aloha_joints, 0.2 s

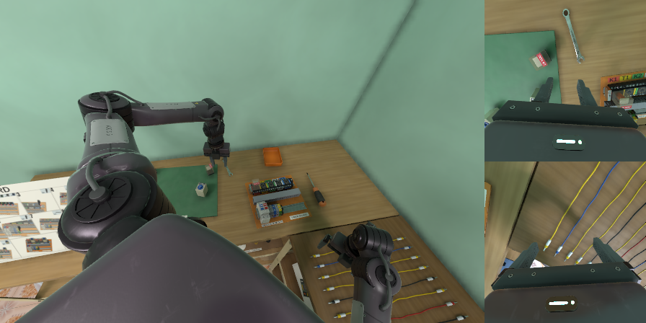R joints 0 -3 -15 103 -11 -103 25, 431 -102 60, 0 0 -100, 0 -100 0, 110. L joints 91 80 -109 91 -71 -1 -39, 411 487 124, 0 0 -100, 65 -76 0, 48. Torso joints 805. Base. Head 43 48. Camera 112 57 714, 49 45 -75, 68 -73 0
[1.580, 1.403, -1.901, 1.596, -1.248, -0.010, -0.674, 0.43, 0.002, -0.045, -0.263, 1.790, -0.184, -1.806, 0.442, 1.00, 0.805, 0.000, 0.000, 0.000, 0.750, 0.838]

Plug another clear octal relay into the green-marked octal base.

[1.552, 1.458, -1.878, 1.514, -1.243, 0.014, -0.493, 0.43, 0.003, -0.045, -0.263, 1.789, -0.184, -1.806, 0.442, 1.00, 0.805, 0.000, 0.000, 0.000, 0.750, 0.838]
